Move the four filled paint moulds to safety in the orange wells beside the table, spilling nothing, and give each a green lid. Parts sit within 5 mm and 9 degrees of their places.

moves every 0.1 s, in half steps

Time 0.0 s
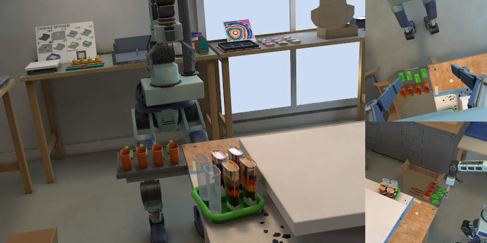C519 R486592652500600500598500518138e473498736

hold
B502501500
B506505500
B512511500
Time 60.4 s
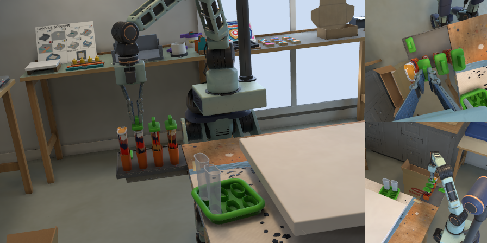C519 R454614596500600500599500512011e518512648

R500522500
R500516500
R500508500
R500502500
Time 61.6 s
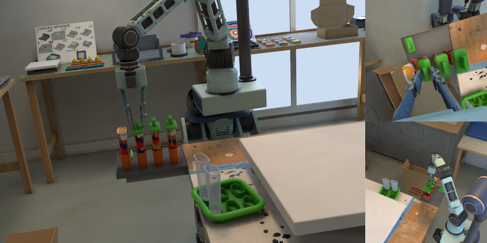C519 R454617596500600500599500512026e518513647

hold
hold
R500486500
R499472502
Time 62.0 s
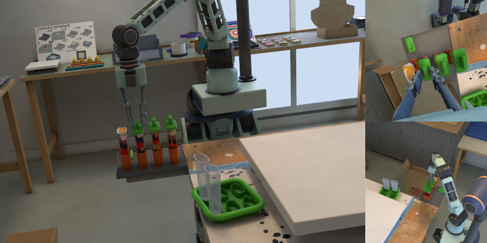C519 R454615596500600499599500512026e518513647

R496462507
R489462515
R474476536
R460494555
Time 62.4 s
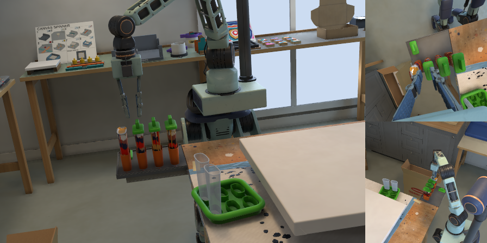C519 R450608602500600499599500512026e518510651

R450506570
R445514577
R452530569
R466550550502500501500
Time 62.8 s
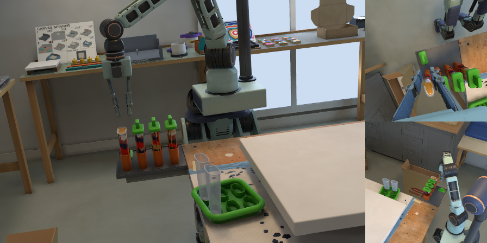C519 R440613617500600499599500512026e513510655

R481574530e478520475
R490590512e479526465
R496596505e476528463
R499588502e476528468
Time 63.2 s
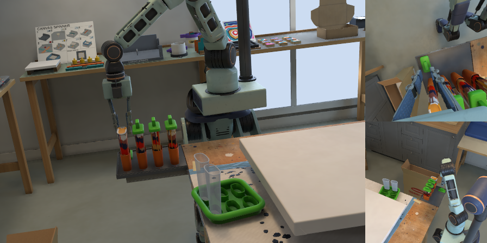C519 R437633620500600500599500512026e507515648

R500568500
R500542500
R500518500
hold
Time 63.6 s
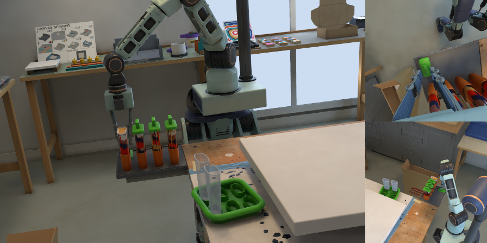C519 R437641620500600500599500512026e504519645

hold
hold
hold
R500508500
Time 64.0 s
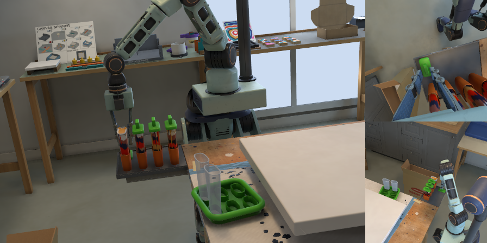C519 R437641620500600500599500512026e504519645

R500516500500502500500
R500528500
R498536499
R500534500
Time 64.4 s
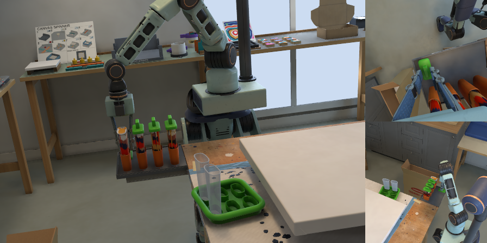C519 R437648620500600500599500511026e502521643

R501522498
R500510500
R500504500
hold
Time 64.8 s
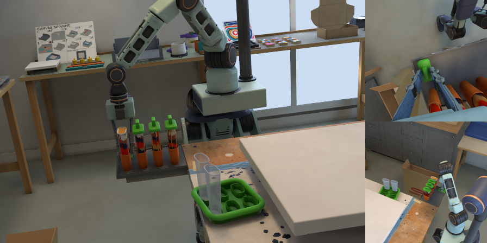C519 R437650620500600500599500511026e501522642

R500500500500500500482
hold
hold
hold
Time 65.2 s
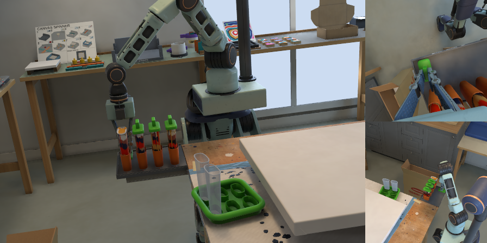C519 R437650620500600500599500511011e501522642

hold
hold
R500500500500500500497
R500500500500500500497
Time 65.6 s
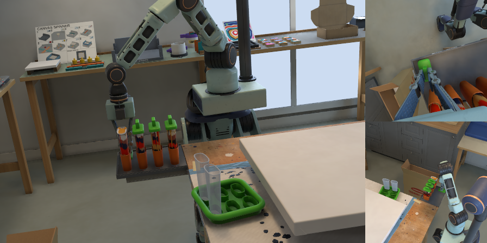C519 R437650620500600500599500511011e501522642

R500500500500500500497
R500500500500500500504
hold
hold
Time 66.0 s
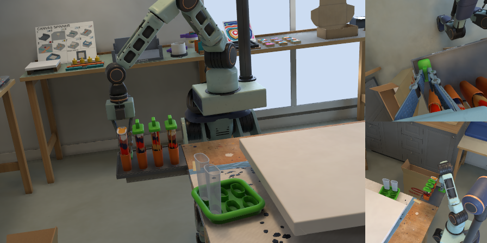C519 R437650620500600500599500511011e501522642

hold
R500486500
R500468500
R500442500
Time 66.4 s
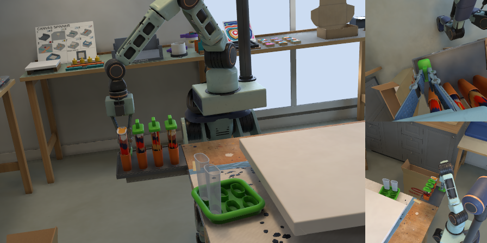C519 R437645620500600500599500511011e502521643

R500422500
R502406501
R500398500
R501396496e529474530
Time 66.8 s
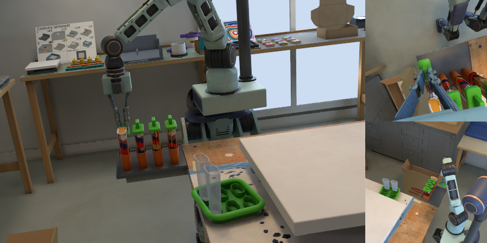C519 R437626620499600500599501511011e508513651

R500402492e525480522
R503416476
R504434457
R507462435
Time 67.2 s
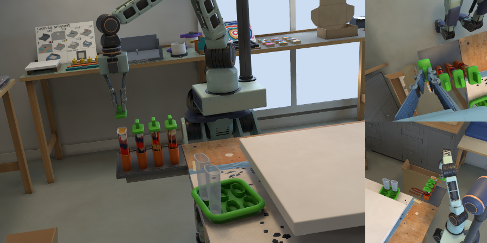C519 R438607613499600500599501511011e512510654

R508482417
R509500415
R509510428
R506518454
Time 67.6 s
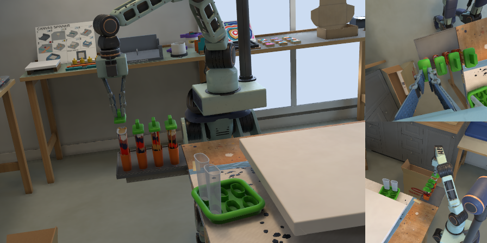C519 R440606598500600501599500511011e511516645

R502520480
hold
R500502500
hold
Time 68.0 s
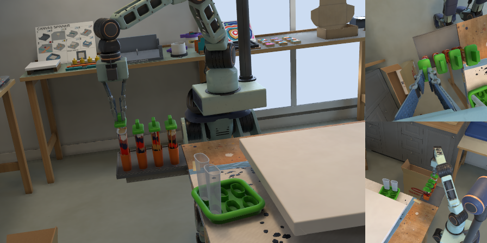C519 R440609595500600500599500511011e510517644

hold
R500512500500498500500
R500524500
R500530500
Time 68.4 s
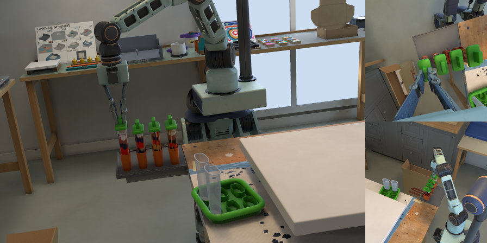C519 R440612595500600500599500512011e510518643

R500526500
R500522500
R500518500
R500510500
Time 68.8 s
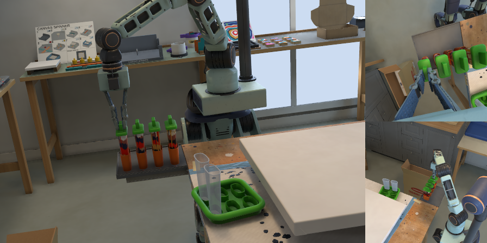C519 R440617595500600500599500512011e509519642

hold
hold
R500502500500498500515
hold
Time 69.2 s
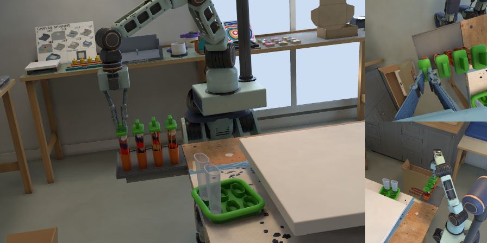C519 R440617595500600500599500513013e509519642

hold
hold
hold
hold
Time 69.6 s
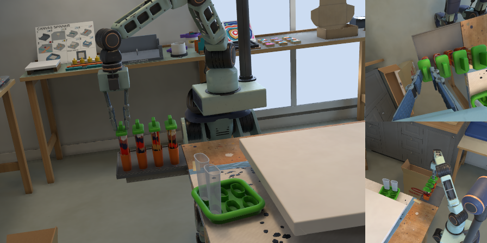C519 R440617595500600500599500513026e509519642

R500492500
R500480500
R501458504500500500507
R499434510
